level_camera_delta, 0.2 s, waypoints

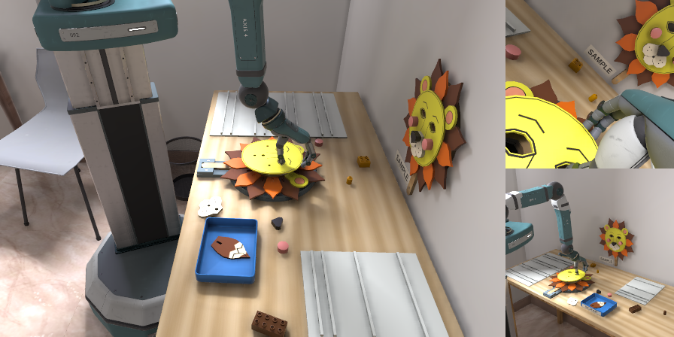R 117 627 819, 0 100 -5, 99 -1 -11, 44, tips 16 16 124, 24 77 125, 7 74 125. Base. Camera 695, 0 62 78, 100 0 0

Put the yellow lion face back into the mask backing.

R500500498502503500486t502517497i499492499m500492498 B500500500
